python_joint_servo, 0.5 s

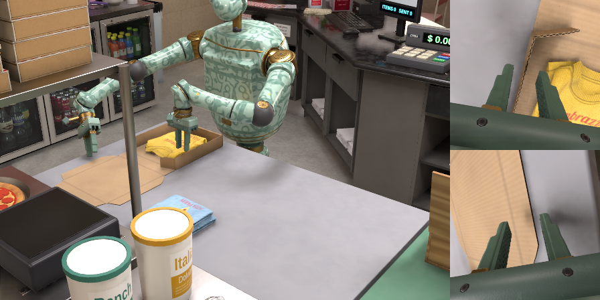R joints 84 22 -83 35 138 -63 16, 720 -175 885, 34 61 -72, 6 -78 -63, 37. L joints 79 28 -67 97 116 -129 113, 518 129 936, 7 1 -100, 8 -100 0, 29. Torso joints 291. Base. Camera 1730 1556 1810, -64 -64 -43, -70 71 -1
right.servo_j([1.462, 0.390, -1.442, 0.606, 2.405, -1.101, 0.284])
right.gripper.move(0.037)
left.servo_j([1.377, 0.494, -1.174, 1.695, 2.021, -2.251, 1.973])
left.gripper.move(0.029)
torso.move(0.291)
base.move(0.000, 0.000, 0.000)

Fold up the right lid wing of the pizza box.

right.servo_j([1.457, 0.383, -1.437, 0.592, 2.407, -1.103, 0.274])
left.servo_j([1.361, 0.486, -1.178, 1.688, 2.001, -2.240, 1.965])
left.gripper.move(0.026)
